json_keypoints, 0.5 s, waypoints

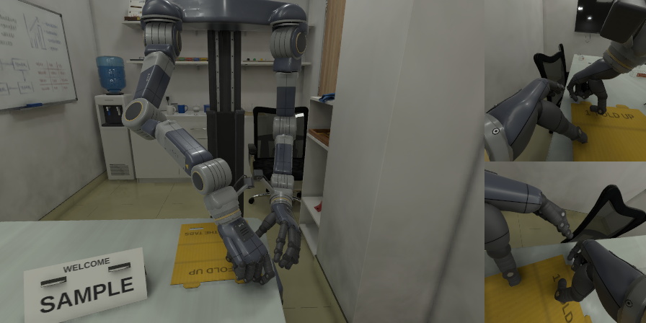R 561 1 1, -8 -8 -99, 74 66 -11, 27, tips 16 18 106, 16 76 107, 6 44 74, -10 41 66, -21 39 59. L 519 51 26, 49 -60 -63, -87 -36 -34, 96, tips 26 13 123, 21 -106 124, 4 -106 125, -13 -107 122, -28 -104 102. Base. Camera 1019 -70 421, -94 12 -31, 13 99 1
{"right": {"points": [570.2, 10.5, 120.5, 543.3, -14.4, 3.8, 578.0, 16.9, -1.4], "thumb": [15.9, 17.7, 106.3], "index": [16.2, 76.1, 106.9], "middle": [5.9, 43.5, 74.1], "ring": [-9.8, 40.5, 66.5], "little": [-21.0, 39.4, 59.3]}, "left": {"points": [459.6, 122.4, 102.0, 468.3, 30.1, 6.3, 569.2, 71.8, 45.5], "thumb": [25.9, 13.3, 122.8], "index": [21.1, -105.7, 124.2], "middle": [4.0, -106.2, 125.3], "ring": [-12.6, -106.9, 121.5], "little": [-28.1, -104.4, 102.2]}, "base": [0.0, 0.0, 0.000]}

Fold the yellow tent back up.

{"right": {"points": [560.1, 11.4, 120.2, 533.0, -13.5, 3.6, 567.9, 17.9, -1.7], "thumb": [15.8, 17.5, 106.0], "index": [16.2, 76.1, 107.9], "middle": [6.0, 43.5, 74.8], "ring": [-9.9, 40.6, 66.6], "little": [-21.5, 39.6, 59.3]}, "left": {"points": [455.4, 122.9, 85.8, 465.5, 36.1, -14.8, 565.8, 74.6, 28.8], "thumb": [-7.1, 17.3, 116.8], "index": [21.1, -105.6, 124.2]}}
